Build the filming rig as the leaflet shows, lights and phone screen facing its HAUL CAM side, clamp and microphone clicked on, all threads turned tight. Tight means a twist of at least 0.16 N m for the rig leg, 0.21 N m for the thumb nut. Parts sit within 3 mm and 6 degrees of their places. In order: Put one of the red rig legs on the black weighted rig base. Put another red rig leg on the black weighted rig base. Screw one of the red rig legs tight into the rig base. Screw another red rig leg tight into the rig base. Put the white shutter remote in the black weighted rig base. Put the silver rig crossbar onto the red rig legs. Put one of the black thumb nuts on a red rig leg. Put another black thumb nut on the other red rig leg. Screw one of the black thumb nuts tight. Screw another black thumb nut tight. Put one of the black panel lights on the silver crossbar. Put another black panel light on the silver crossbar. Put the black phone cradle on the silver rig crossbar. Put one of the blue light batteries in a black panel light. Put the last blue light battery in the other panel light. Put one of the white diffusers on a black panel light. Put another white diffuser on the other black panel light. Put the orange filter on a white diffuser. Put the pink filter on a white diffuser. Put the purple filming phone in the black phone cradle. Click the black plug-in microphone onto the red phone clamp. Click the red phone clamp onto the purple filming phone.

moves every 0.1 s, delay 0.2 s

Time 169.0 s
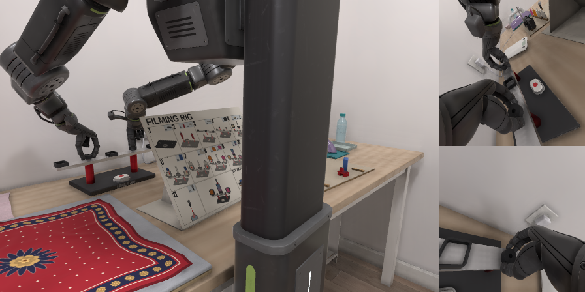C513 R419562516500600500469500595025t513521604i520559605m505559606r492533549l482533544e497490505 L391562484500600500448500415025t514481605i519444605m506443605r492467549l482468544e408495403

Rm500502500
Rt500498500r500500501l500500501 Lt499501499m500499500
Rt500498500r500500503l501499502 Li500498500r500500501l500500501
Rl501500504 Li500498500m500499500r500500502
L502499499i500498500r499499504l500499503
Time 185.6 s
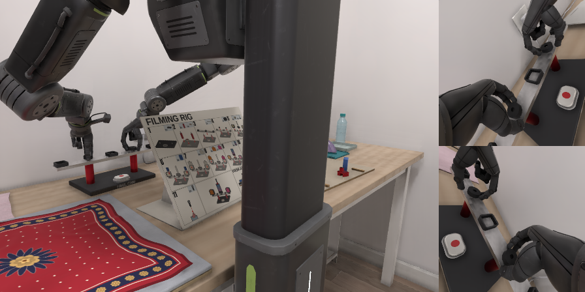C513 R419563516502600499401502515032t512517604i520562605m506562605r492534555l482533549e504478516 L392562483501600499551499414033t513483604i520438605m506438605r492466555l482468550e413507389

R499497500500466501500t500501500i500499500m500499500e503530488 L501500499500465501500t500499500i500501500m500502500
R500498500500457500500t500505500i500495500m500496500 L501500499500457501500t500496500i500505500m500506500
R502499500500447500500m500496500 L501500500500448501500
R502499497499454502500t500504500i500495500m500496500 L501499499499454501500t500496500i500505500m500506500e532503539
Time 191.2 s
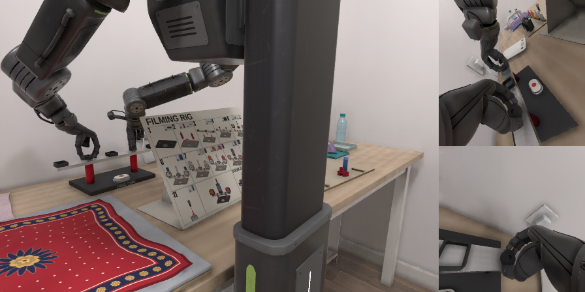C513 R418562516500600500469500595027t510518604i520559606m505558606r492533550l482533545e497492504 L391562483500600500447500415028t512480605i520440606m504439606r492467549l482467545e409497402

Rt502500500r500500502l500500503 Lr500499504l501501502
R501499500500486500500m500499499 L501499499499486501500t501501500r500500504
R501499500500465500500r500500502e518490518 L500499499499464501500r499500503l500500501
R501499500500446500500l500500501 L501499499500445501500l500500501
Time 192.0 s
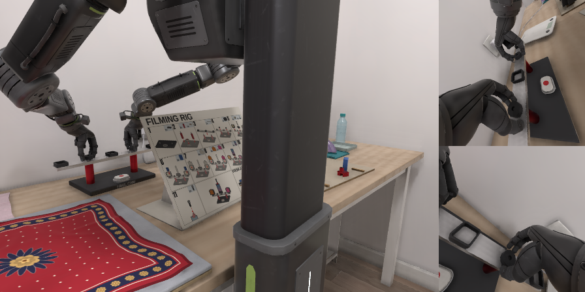C513 R418562516501600500422501562033t512517604i520562606m505562605r492534555l482533550e506486513 L391562483500600497503497400033t513484605i520437605m505438606r492467554l482468548e408502390

R501498500499454501500 L500498501502453501500l500499501
R500497502500460502500 L500499500501458502500
R499496502500464502500 L500499499500462502500
R498496501500466502500i500498499 L501499499500464501500t500499500i500501500m500501500
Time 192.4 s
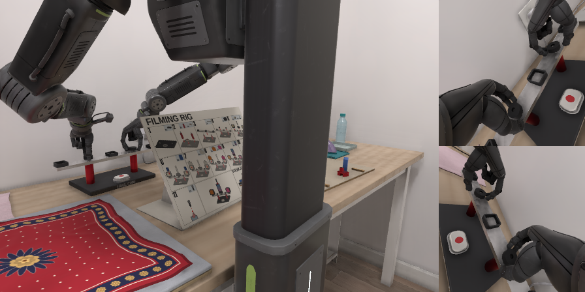C513 R419563516502600500400502507033t512517604i520562606m505562605r491534556l482533550e504477516 L391562483501600500558499418033t513484605i520437605m505438606r492467555l482468549e415508390

R500497500500459501500t500505500i500493499m500496500 L501499499500459501500t500495500i500506500m500506500
R501499499500449500500i500494500m500496501 L501499499500450501500
R502499498499451501500m500496500 L501499499499452501500t500495500i500506500m500506500e531503540
R501500496498466502500t500504500i500501500m500496500 L501499499499466501500t500495500i500501500m500501500
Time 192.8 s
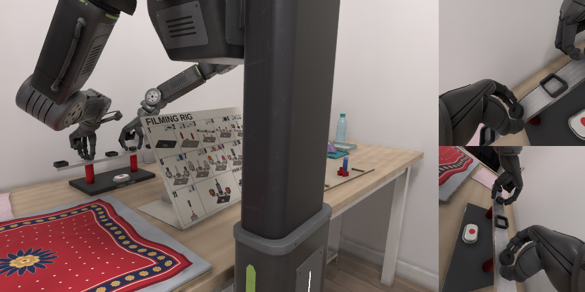C513 R418562517501600501406501466027t512519604i520558605m505560605r491534556l482533550e502485511 L391562483500600500587500451027t513481605i520441606m505441606r492467555l482467550e422512397

R501500497499495501500m500495500 L502500498499495501500t500498499i499502499m500502499
R501499498501527500500t500501500i500497499m501500500 L502500498499527501500t501494498i499504499m500504498r500499499
R501498498501546499500t501505499i499494499m500499499r500500499l501500499 L501500498500546500500t502491498i499506499m500507498r500500497l501500498
R501498497501549501500t501507498i499494499m500498498r500500497l501500498 L501499498500549500500t501492498m500506498
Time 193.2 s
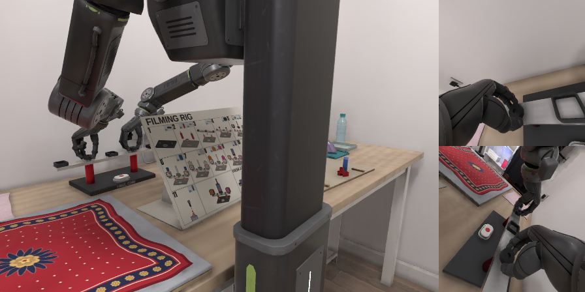C513 R418562517500600499421500439023t512521605i520559605m505555605r491534556l482533550e498487508 L391562484500600500598500479024t512478605i520442605m505442606r492467555l482467550e427513402

R502498497500545502500t501508498 L501499498500545500500t499492498r500500498
R502498496499540502500t502508498r500500498l501500498e504480511 L501499499500541500500r500500498l501500498
R502498496498540501500i499495499r500500498l501500498e505496504 L501499499500542499500i499506498r500500498
R501498496499543501500t503508498m500498500r500500498e508512498 L502499499500545499500r500500498l500500498
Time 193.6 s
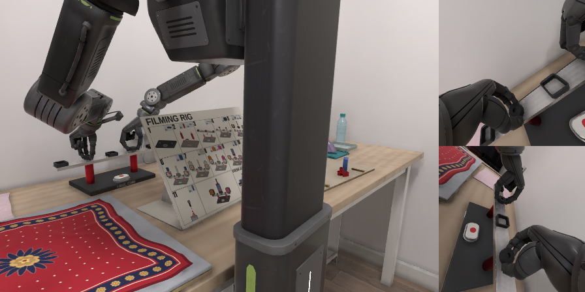C513 R418563517501600501401501487021t511522604i520557605m505555604r491534553l482533548e505480515 L391562484499600499574500433022t514478604i520443606m505443605r492466552l482467547e419512392

R500498497500547501500r500500498l500500498 L502499498500548499500
R499498498501555502500 L502499498500554499500r500500498l500500498
R499498498501562501500t505507499r500500498l500500498 L501499497500561499500
R499498498501568501500e474524473 L500499498500566499500
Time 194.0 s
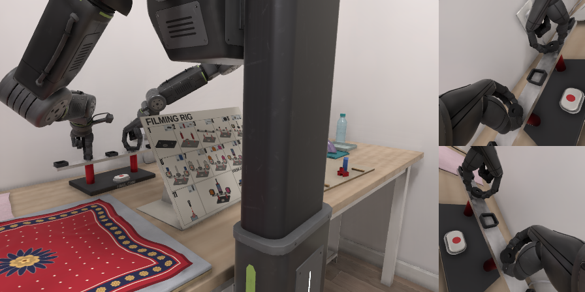C513 R419563517501600499409502542020t510523604i520557605m505555604r492534551l482533545e507485514 L392562484499600498525498403022t511477604i520444605m505443605r492467550l482467545e411505389

R500498498501568501500t505507499i500497500m500499500e464516470 L499498498501567498500t502495499i500504499m500505498r500499499l500499499
R500498498501551500500t502503499i500499500 L501498499502550498500t501498500i500502500m500502500l500499500
R500498498501527500500t500501500i500501500m500501500r500500501l500500501 L501498499503527498500t499501500i499500500m500499500r500500501l500500501
R499498498501492499500t500500499i500502500m500502500 L501499499501491499500t499501500i499499500
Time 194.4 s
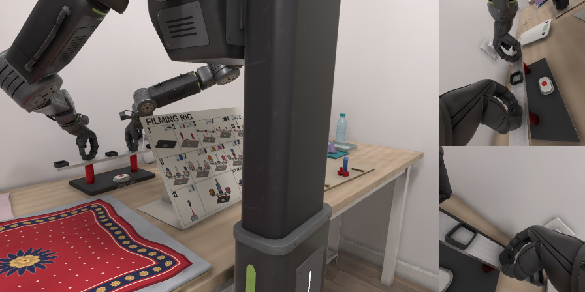C513 R419563517500600499454501589021t510521604i520556605m505554604r492533549l482533544e499491506 L391562483499600497462497408022t512477604i520443605m505442605r492466548l482466544e408498399

R500498498501462499500t501500500i500503500m500503500 L501499498500462500500t499502500i500498500m500498500
R501499499500442500500t502499500i500504500m500503500e526484525 L502499498500442501500t499502500i500498500m500498500
R502499499500434500500t501498500i500504500m500504500 L503498499501435501500t500503500i500497500m500497500
R503500499499437500500t501498500 L502498500503437500500
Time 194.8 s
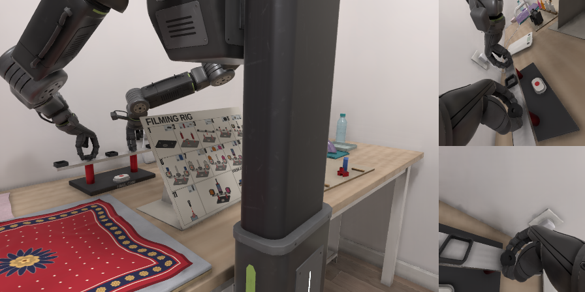C513 R418562516500600500445500584026t509519604i520558605m505557605r492533550l482533545e503489509 L391562483499600498471498404027t511479604i520441605m505440606r492466549l482467545e407499393

R502499499499443500500t500498500e503471516 L501498501503443501500
R502499500499449501500t501499500i500501500m500501500r500500501l500500501 L500498501503449501500t500501500
R501497501499456501500t502500500m500501500r500500503 L500498500502455501500r500500502l500500501
R500496503500462502500l500500501 L500498500501459501500t501501500l500500502
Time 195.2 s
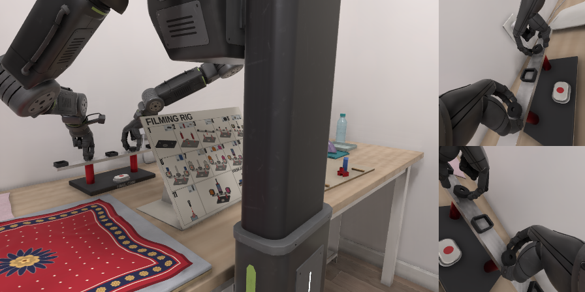C513 R419563515502600500404502528031t510517604i520561605m505560605r492533550l482533545e505481515 L392562483501600499539499408031t511482604i520438605m505437606r492466549l482467545e412506389

R499496503500466502500r500500503l500500501 L500498500500463501500t501501500m500501500l500500503
R499497501500465501500t501502500i500498500m500499500r500500503l501500504e501529487 L501499500500464501500t501499500i500503500m500503500r500500505l500500504
R501499500500456500500t501505500i500495500m500496500 L501499499500456501500t501496500i500505500m500505500
R501500499500447501500i500495500 L501499499500447501500i500505500m500506500
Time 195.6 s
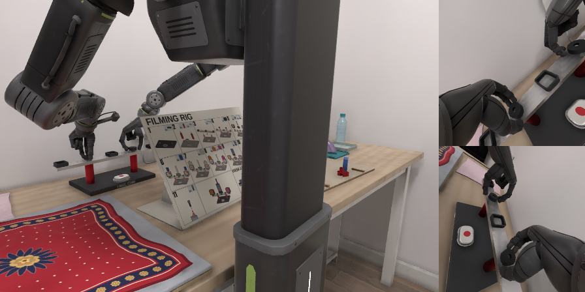C513 R418562517501600500401501484032t512517604i520562605m505561605r492533554l482533547e504481514 L391562483501600500576500435032t512483604i520438605m505438605r492466552l482467547e419511393

R502499497499455502500t500504500i500495500m500496500l500500501 L501499499499455501500t500496501i500505500m500506500e530501538
R501499495498474502500t500503501i500499500m500496501 L501499499499474501500i499500500m500505500
R502499497500508500500t500499500m500496500 L502499499499508501500t501497499i499502499m500502499r500500499
R502499498501537499500t500503499i500496499m500500499l500500499 L502500498499537501500t502492498i499504499m500503498r500500498l501500498
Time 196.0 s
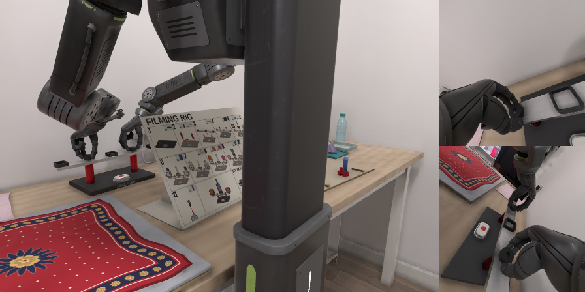C513 R418562517500600500421500438023t513521604i520558606m505556605r492533556l482533550e496488506 L391562484500600501598500480024t512480605i520443606m505443606r492467556l482467550e427512403

R502499498501549500500t501509498i500494499m500499499r500500498l500500498e532483527 L501500498500549500500t501492498i500505499m500504498r500500497
R501498497500548501500 L501499498500548500500t500491498i500507499m500505498
R501498497499542502500i499493498m500496499r500500497l501500498e506474515 L501499499500543500500t499492498r500500498l500500498
R502499496499539502500t502508498l501500498e504486509 L501499499500541500500m500506498r500500498
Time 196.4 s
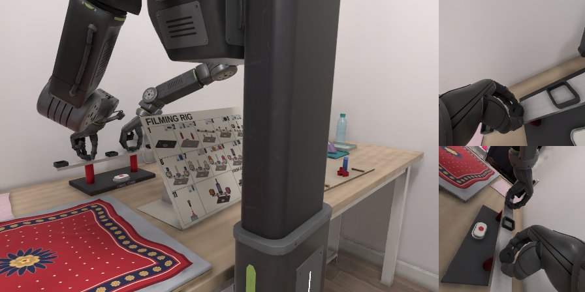C513 R418563517502600501405502468021t512522604i521557606m505555605r492533554l482533549e504483513 L391562483500600499586500448022t514478604i520443606m505443605r492467553l482467548e422512395

R502499496499541501500t503509498i499494499r500500498e508504502 L501499499501543499500r500500498l500500498
R501498496499545501500r500500498l500500498e509518496 L502499498501545499500
R500498498500550501500t505509498r500500498l500500498e505526489 L502499498500550499500r500500498l500499498
R500498498501558502500 L502499498500557499500
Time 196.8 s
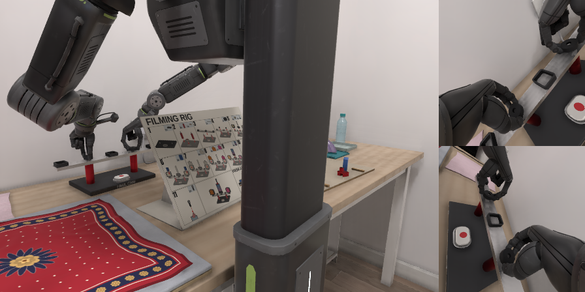C513 R419563517502600500401502514020t510523604i521556606m505555605r492533552l483533547e507482515 L391562484499600499552500415022t513478604i520444606m505444605r492467551l482467546e414508389

R499498498501565501500r500500498l500500498 L500499498500563499500r500500498l500499498
R499498498501569501500e469520472 L500499498500568499500
R499498498501562501500t504506499i499497499m500498499 L500498499501561499500t501495499i499503499m500504499
R499498498502542500500t501502500i500501500m500501500r500500501l500500501 L501497499502542498500t500499500i500501500m500501500r500500501l500500501
